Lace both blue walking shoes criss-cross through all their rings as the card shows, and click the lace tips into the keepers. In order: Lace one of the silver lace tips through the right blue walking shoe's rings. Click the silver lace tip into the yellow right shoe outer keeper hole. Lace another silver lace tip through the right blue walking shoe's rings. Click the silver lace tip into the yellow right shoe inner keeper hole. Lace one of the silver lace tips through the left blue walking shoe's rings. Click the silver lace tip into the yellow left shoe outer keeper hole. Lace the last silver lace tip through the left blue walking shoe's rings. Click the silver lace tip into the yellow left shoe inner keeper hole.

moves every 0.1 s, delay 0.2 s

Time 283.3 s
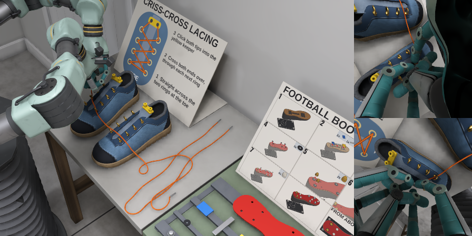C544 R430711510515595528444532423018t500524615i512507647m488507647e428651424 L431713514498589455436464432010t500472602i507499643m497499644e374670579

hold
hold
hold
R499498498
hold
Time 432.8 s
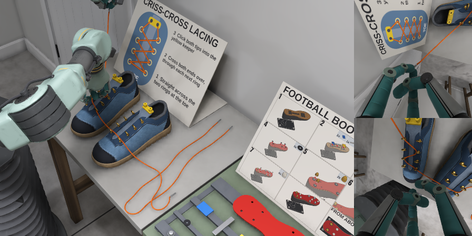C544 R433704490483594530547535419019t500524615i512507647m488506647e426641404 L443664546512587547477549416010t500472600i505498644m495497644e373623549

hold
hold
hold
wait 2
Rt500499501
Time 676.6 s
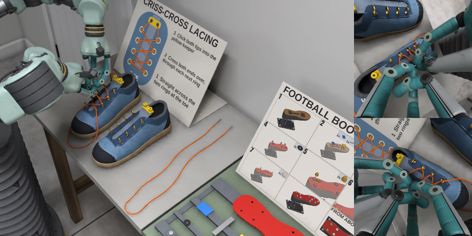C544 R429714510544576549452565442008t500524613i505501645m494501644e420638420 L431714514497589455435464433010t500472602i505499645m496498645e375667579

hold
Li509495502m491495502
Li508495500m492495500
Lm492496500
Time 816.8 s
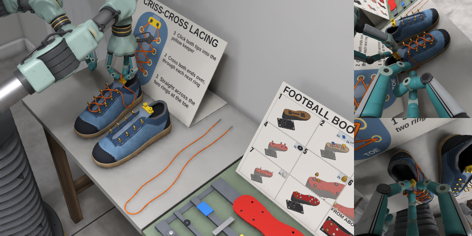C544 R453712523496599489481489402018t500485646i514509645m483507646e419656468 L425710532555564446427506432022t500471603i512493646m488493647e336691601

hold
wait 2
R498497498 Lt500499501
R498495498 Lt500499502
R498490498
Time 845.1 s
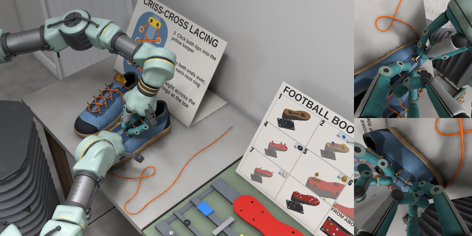C544 R450726461505566575429555457008t500524613i506503644m495503644e425692350 L458717468457590491444466424021t500472601i512493646m488493647e425663513

R502497504505501495500 Lt500499501
R502497503505501494500 Lt500499502
R501498503505501494500
R500498502504501495500
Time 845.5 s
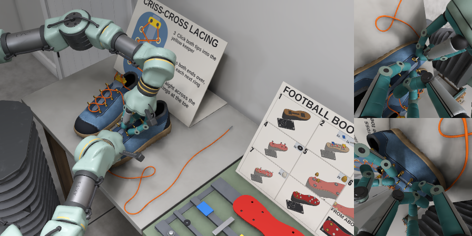C544 R450726462507564576430558458008t500524613i506503644m495503644e425693350 L458717468457590491444466424021t500472601i512493646m488493647e425663513

hold
Lt500501498
hold
hold
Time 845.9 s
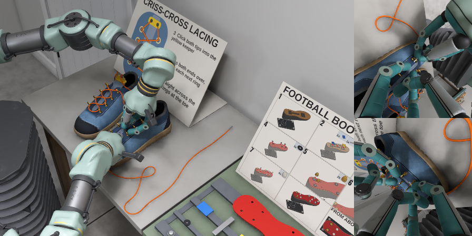C544 R451725462512559580433564462008t500524613i506503644m495503644e423695349 L458717468457590491444466424022t500471603i512493646m488493647e425663513

hold
R499498501 L496501499499500501500
R500498502 L493504497498500503500t500499501
L490507495497500504500t500499502
L489509495496500504500
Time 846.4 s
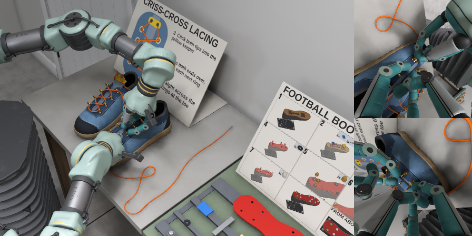C544 R451725462512559580433565463008t500524613i506503644m495503644e423695348 L458718468457590491444465425021t500472601i512493646m488493647e425663513

R499498501 L490509497497500503500
Rt500500498i494497497m504497497 L492509499
R499498501t500500499i491495495m506495495 L494508500t500501498
Ri488493494m508494494 L495506500
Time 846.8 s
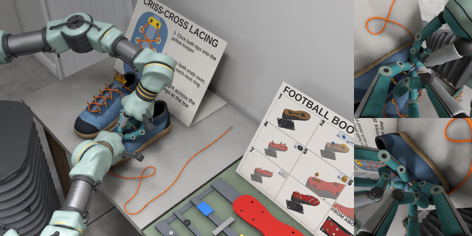C544 R452725462512559580433565463008t500524613i506503644m495503644e424695349 L456720466453587488446461426022t500471603i512493646m488493647e425666514

Rt500500501i487493492m511494492
Rt500500502i485494491m514495491
Rt500500501i484496490m517497490
Lt500499501
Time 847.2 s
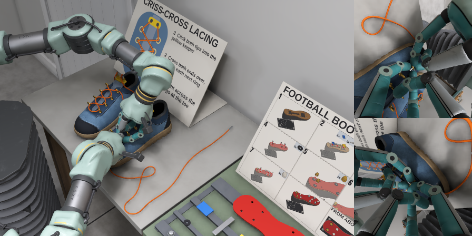C544 R452725462512559580433565463007t500524613i504500644m494499644e424695349 L454723466452587488446460426021t500472601i512493646m488493647e426668515

Lt500499502
hold
L499499502
L500497503
Lt500501498
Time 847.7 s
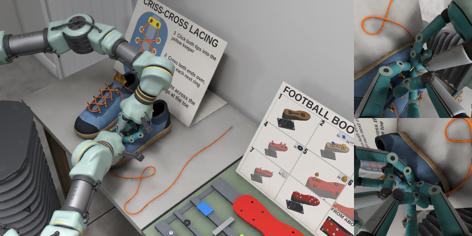C544 R452725462512559580433565463007t500524613i504500644m494499644e424695349 L454723466452587488446460426022t500471602i512493646m488493647e426668515

hold
hold
hold
hold
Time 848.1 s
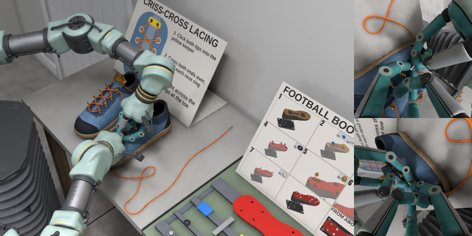C544 R452725462512559580433565463007t500524613i504500644m494499644e424695349 L455722466452587488446460426021t500472601i512493646m488493647e425667515

Lt500499501
Lt500499502
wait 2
Li490506497m510505496
Lt500501498
hold
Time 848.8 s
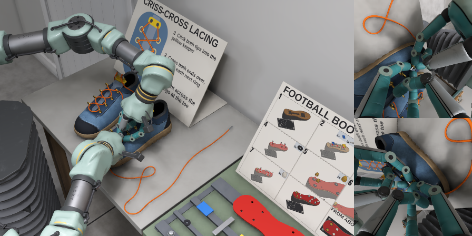C544 R452725462512559580433565463007t500524613i504500644m494499644e424695349 L455722466452587488446460426022t500471603i512493646m488493647e425667515

Li490505495m508504497
L497499501i487505493m510504495
Li485505490m512505492
Lt500499501i483505489m515506490
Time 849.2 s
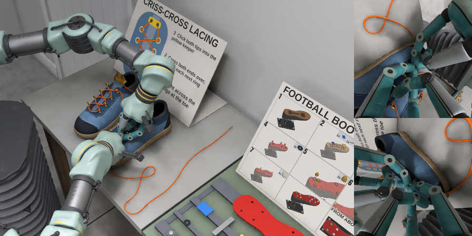C544 R452725462512559580433564463007t500524613i504500644m494500644e424695349 L455722466452587488446460426011t500472601i506498645m494497644e425667515

Lt500499502i482504489m517505489
Li481502489
hold
hold
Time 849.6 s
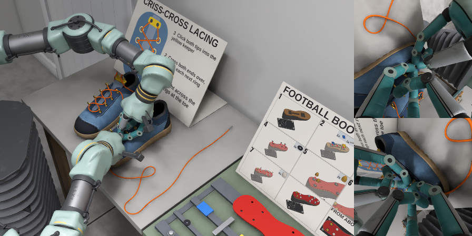C544 R452725463512559580433564462007t500524613i504500644m494500644e424695349 L455722466453587488446460426010t500472602i506499645m495499644e425667515

hold
Ri509505503m492504502
Ri511506503m491505501
Rt500499501m492504500
Rt500499500i513504503m494503501
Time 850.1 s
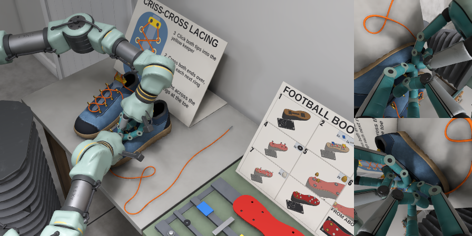C544 R452725463512559580433565463007t500524613i504501644m494501644e424695349 L455722466453587488446460426011t500471602i506499645m495499644e425667515

Rt500500497i505502501m499502501
Ri499501500m501501502
Ri495499499m503501501
Ri495499499
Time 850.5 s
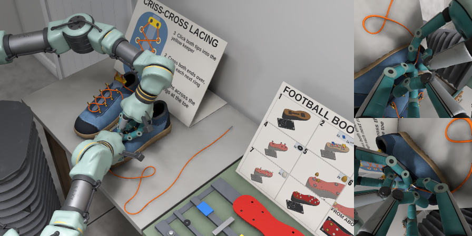C544 R452725462512559580434565463023t500524613i518507648m486505645e424695349 L455723466452587488446460426011t500471602i505499645m495499645e425667515

hold
Rt500500501
hold
Rt500500502
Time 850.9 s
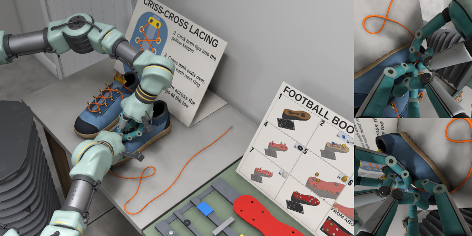C544 R452725462512559580433565463018t500524612i512507647m488506646e424695349 L455723466452587488446460426011t500471602i505499645m495499645e425667515

Rt500500502
Rt500500503
hold
hold
R498498502
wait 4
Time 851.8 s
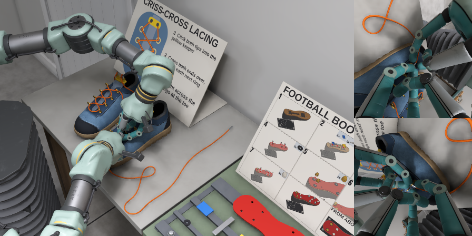C544 R452725463512559580433565463018t500524615i512507647m488506646e424695349 L455723466452587488446460426011t500471603i505499645m495499645e425667515

R497497498
R494494495
R490491490
R487488487
R486488487
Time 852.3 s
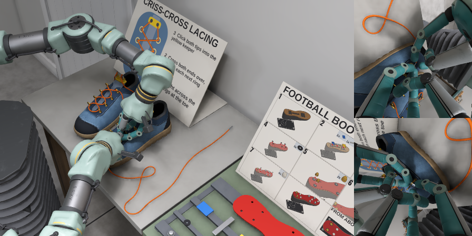C544 R451724462512559580434565463018t500524615i512507647m488506646e423694348 L455723466452587488446460426011t500471602i505499645m495499645e425667515

R487489489
R491493493
hold
hold
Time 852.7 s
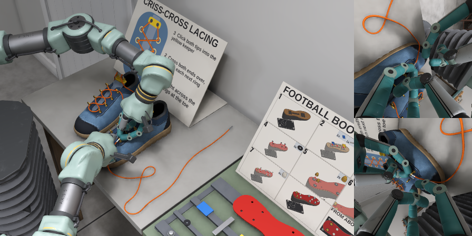C544 R447720457512559580433565463018t500524615i512507647m488506646e420692344 L455723466452587488446460426011t500471603i505498645m495499645e425667515

hold
hold
hold
hold
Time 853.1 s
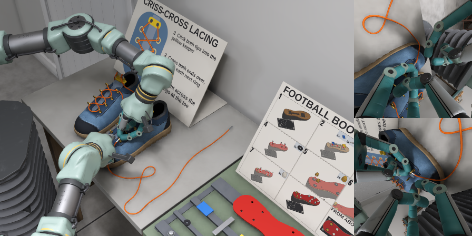C544 R446720457512559580433565463018t500524615i512507647m488506646e420692343 L455723466452587488446460426011t500471602i505499645m495499645e425667515

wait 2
L500498502
L501497503
L503496504502501498500
L503495504504501496500
L501494502508502491500
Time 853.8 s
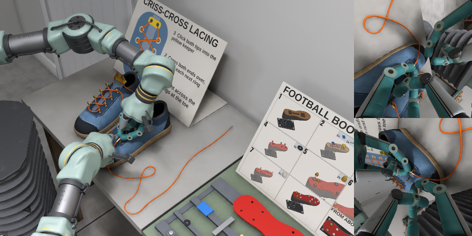C544 R446720457512559580433565463018t500524615i512507647m488506646e420692343 L455722466452587488446460426011t500471603i505499645m494499645e425667515

L499493501512503488500
L498492501513502486500
L499492503511501487500
L500491505508499489500
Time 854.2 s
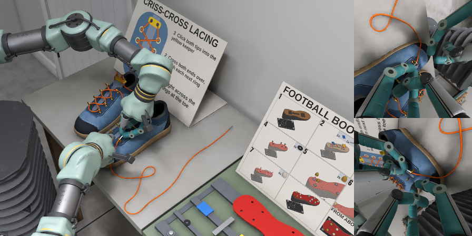C544 R446720457512559580433565463018t500524615i512507647m488506646e420692343 L456721467459591495442470424011t500471602i505499645m494499645e425664514

L500491507506498491500
L500490508503497493500
R499498501 L501490507501496495500
R499495503498502496500 L500488504
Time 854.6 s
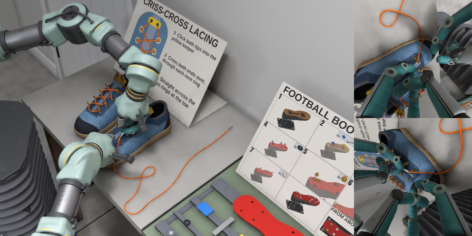C544 R446720457512559580433565463018t500524615i512507647m488506646e420692343 L457719468471595505439485422010t500471602i505499645m494499645e423659515

R500492505495503492500 L499487501498499498500
R500489508492504487500 L497489500493502498500
R501487510490506483500 L496492502487504497500
R501485511488507481500 L495496504482506497500
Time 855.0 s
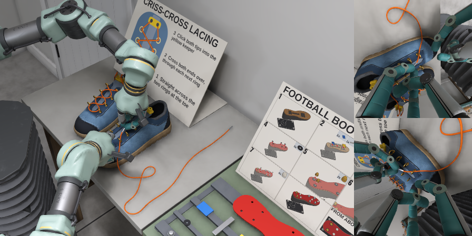C544 R446719457514559579434566463018t500524615i512507647m488506646e420691344 L458716470476597506441490420010t500471603i505499645m494499645e422656518

R502485512488507480500 L495499506478507496500
R502486511489507482500 L495500505477508496500
R501488509491506484500 L495501505477508495500
R500491506 L495500505477508495500
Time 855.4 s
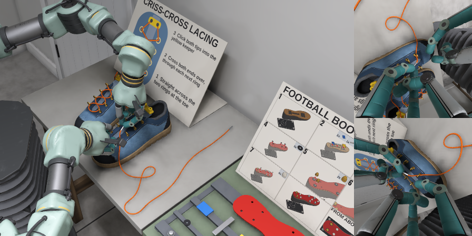C544 R448716460530564571445572458018t500524615i512507647m488506646e425684350 L457714470479597493437481425011t500471602i505499645m494499645e421659528

L495501505477507495500
L495501505479507496500
L496501504483506497500
R499499500 L497500502489504498500
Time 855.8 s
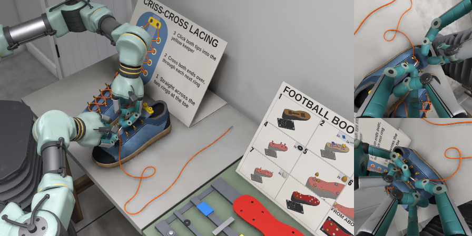C544 R449712462545564562454576454018t500524615i512507647m488506646e429678356 L456714471482592466428464440010t500471603i505499645m494499645e419668543

L498499501
hold
hold
hold
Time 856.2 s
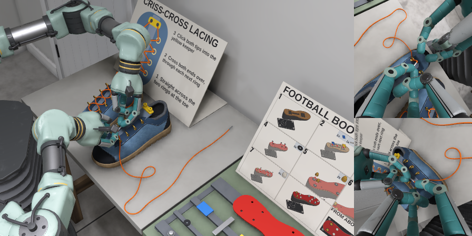C544 R449712462545564562454576454018t500524615i512507647m488506646e429678356 L455715472483587453424458450010t500471602i505499645m494499645e417674549

hold
hold
hold
L499499499
hold
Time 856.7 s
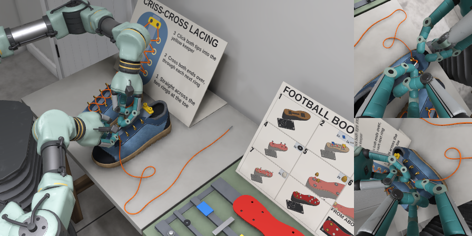C544 R449712462545564562454576454018t500524615i512507647m488506646e429678356 L455715472483587453424458450010t500471603i505499645m494499645e417674549

hold
hold
L499499500
hold
hold
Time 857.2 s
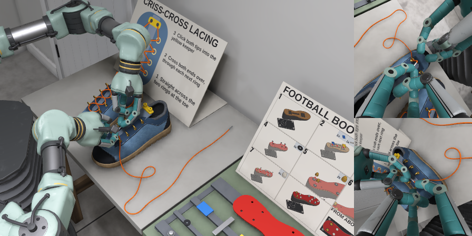C544 R449712462545564562454576454018t500524615i512507647m488506646e429678356 L455715472483587453424458450010t500471602i505499645m494499645e417674549

R500500502500500498500
R501502505501500497500
R503505508502500495500
R505506510502500495500
R505506510502500496500e504508508
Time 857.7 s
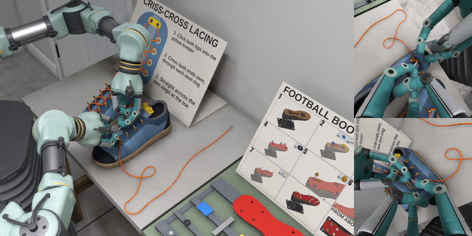C544 R449713462546564562455577454018t500524615i512507647m488506646e429678357 L455715472483587453424458450010t500471603i505499645m494499645e417674549

R503506508
R501505505
R501503503
R500501501500500499500
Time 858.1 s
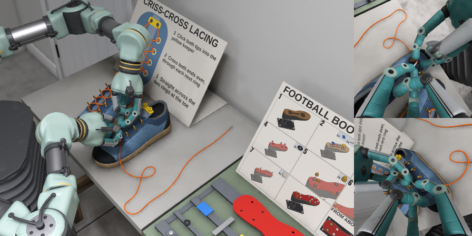C544 R451715465549560563459580456018t500524615i512507647m488506646e430681359 L455715472483587453424458450010t500471602i505499645m494499645e417674549

hold
R499499500
hold
hold
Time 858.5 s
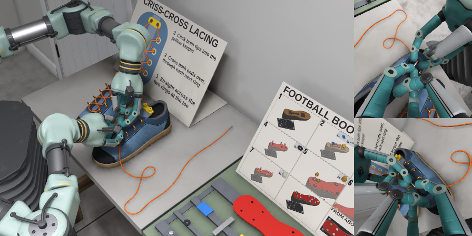C544 R452716466549560563460580456018t500524615i512507647m488506646e431682360 L455715472483587453424458450011t500471602i505499645m494499645e417674549

hold
hold
hold
hold
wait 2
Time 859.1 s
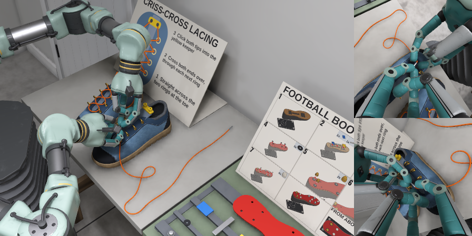C544 R452716466549560563460580456018t500524615i512507647m488506646e431682360 L455715472483587453424458450010t500471602i505499645m494499645e417674549

Ri492496497m509495496
Ri490495496
hold
Ri493496496m505497498
Ri490495495m509496497
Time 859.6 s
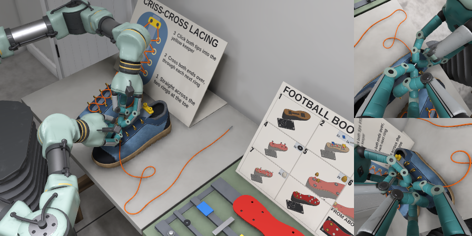C544 R452716466549560563460580456010t500524615i507504645m494503644e431682360 L455715472483587453424458450010t500471603i505499645m494499645e417674549

Ri488495493m512495495
Rt500500497i485495491m514496493
R500498500i483496489m516496491
Rt500500497i482497489m516497490
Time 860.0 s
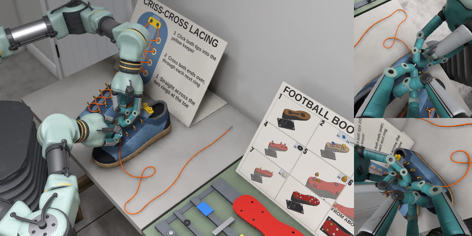C544 R451716466549560563460580456008t500524615i506501645m495501645e431682360 L455715472483587453424458450010t500471602i505499645m494499645e417674549

hold
hold
hold
hold
Li508496502m492496502
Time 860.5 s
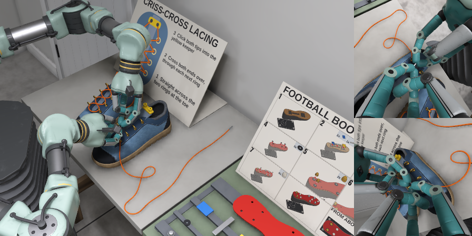C544 R452716466549560563460580456008t500524611i506501645m495501645e431682360 L455715472483587453424458450011t500471602i505499645m494499645e417674549

Lt500501498i509495501m491495501
Li508496500m492496500
Li509495501m494497501
Lt500500499i502498501m499499501
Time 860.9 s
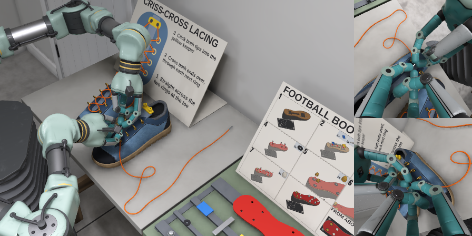C544 R452716466549560563460580456007t500524611i506501645m495501645e431682360 L455715472483587453424458450016t500472602i509497645m491497645e417674549

Li499499502m501499502
Lt500500501m502499501
Lm502499500
Lt500500502
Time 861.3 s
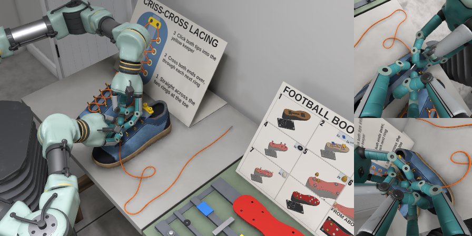C544 R452716466549560563460580456007t500524611i506501645m495501645e431682360 L455715472483587453424458450023t500472600i514493647m486494647e417674549

Li499500500m501500500
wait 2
R497499502497501503500 L501495502
R495499504494501506500 L502492506t500500499
R492499508488502509500 L500492514500501497500
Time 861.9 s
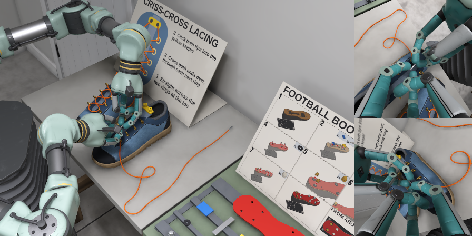C544 R452716466549560563460580456007t500524611i506501645m495501645e431682360 L455715472483587453424458450021t500472602i512493647m488493647e417674549

R490499511484502512500 L497495522500502495500t500500499
R489499513481503514500 L493499528500502493500
R489500513481503515500 L491501530499502492500t500500501
R489501513483503514500 L491502523500502494500
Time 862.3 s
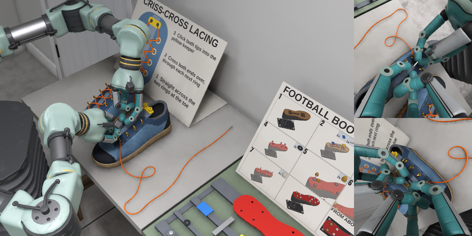C544 R450717468545570556452571449007t500524611i506501645m495501645e433675366 L456713475484587453423460451021t500472601i512493647m488494647e415673551

R489503512485503512500 L493501514500502496500
R491504511490502508500
R494505508
Lt500500498
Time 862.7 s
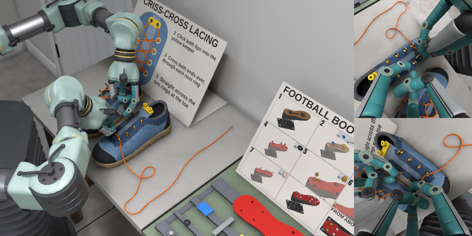C544 R446718472533586539440551438007t500524611i506501645m495501645e436666380 L454714483489588453419465453021t500472602i512493647m488494647e410674560

hold
hold
hold
Lt500500501
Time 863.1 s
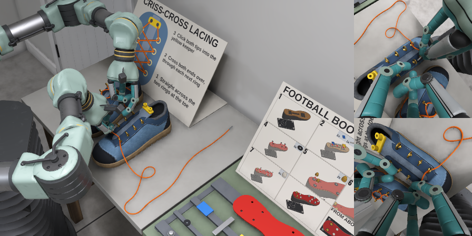C544 R445719474530589534438546437007t500524611i506501645m495501645e437665385 L453714484490588453418466453021t500472601i512493647m488494647e410674560

hold
Lt500500502
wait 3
R499499499 Lt500500498
hold
